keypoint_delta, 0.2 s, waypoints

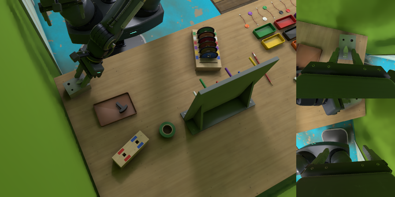R -260 741 626, 0 100 0, -95 0 -32, 110. L -217 887 452, -46 83 -31, -56 0 83, 39. Camera 946, 5 92 39, 100 -5 0

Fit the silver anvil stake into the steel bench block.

R500500500500500500500500500 L501497501
